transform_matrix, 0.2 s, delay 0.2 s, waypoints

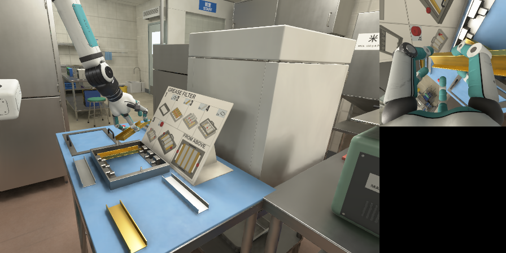R 538 -34 134, 56 23 -80, -70 65 -31, 70, tips 0 -43 147, 41 -14 146, 25 36 146, -25 35 146, -41 -14 146. Base. Camera 220 -859 408, 56 77 -32, 82 -58 4
matrix: -0.445 -0.697 0.562 0.538 -0.728 0.647 0.226 -0.034 -0.522 -0.308 -0.795 0.134; gripper: 0.070; thumb: 0.000 -0.043 0.147; index: 0.041 -0.014 0.146; middle: 0.025 0.036 0.146; ring: -0.025 0.035 0.146; little: -0.041 -0.014 0.146
base: 0.000 0.000 0.000

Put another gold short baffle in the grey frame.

matrix: -0.703 -0.426 0.570 0.513 -0.552 0.832 -0.060 -0.149 -0.449 -0.356 -0.820 0.129; gripper: 0.067; index: 0.038 -0.008 0.146; middle: 0.026 0.029 0.146
base: 0.000 0.000 -0.001
